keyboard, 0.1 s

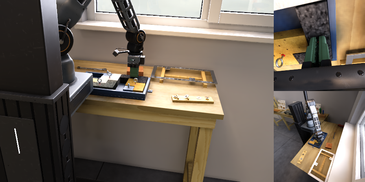R 5 441 1181, 0 100 0, 17 0 99, 4. Base. Camera 497, 2 41 91, 100 -4 0

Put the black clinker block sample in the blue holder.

> z20
